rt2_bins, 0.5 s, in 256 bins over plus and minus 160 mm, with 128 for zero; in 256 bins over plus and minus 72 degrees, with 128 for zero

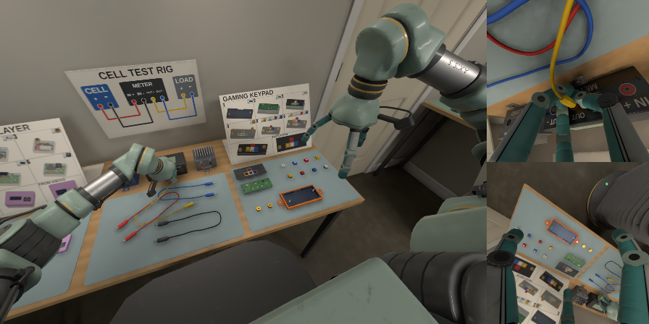R 337 -381 284, 0 0 -100, 0 100 0, 142, tips 0 -82 147, 71 41 147, -71 41 147. L 662 62 24, 46 -20 -87, 11 98 -17, 7, tips 0 10 143, 9 8 145, 11 -5 140. Base. Camera 104 -32 588, 65 -26 -71, -37 -93 0

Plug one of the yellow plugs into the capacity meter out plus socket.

0 128 128 128 128 128 128 0 128 128 128 128 128 128 128 128 128 119 128 128 128 136 125 252 128 143 138 150 119 146 109 113 145 128 128 128
